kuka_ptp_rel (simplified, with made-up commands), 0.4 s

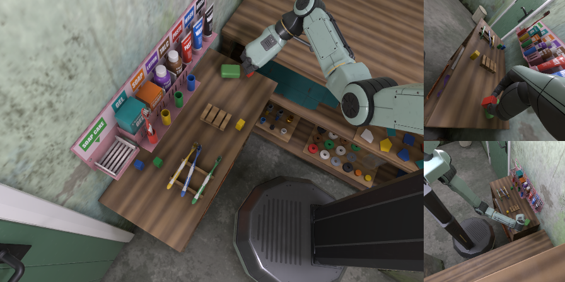R joints 71 26 60 39 -91 -122, 377 -465 826, 18 -19 -96, 70 71 -1, 6, tips 19 39 149, 21 74 150, 8 53 80, -13 50 71. Torso joints 745. Camera 504 155 1654, -3 -37 -93, -99 -11 7

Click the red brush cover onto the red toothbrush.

PTP_REL {A1 -4.81, A2 -7.96, A3 20.79, A4 0.03, A5 -1.59, A6 18.42}
GRIP(0.0)
SET_middle({middle_x 0.1, middle_y 1.1, middle_z -3.6})
SET_ring({ring_x 0.0, ring_y 1.1, ring_z -3.4})
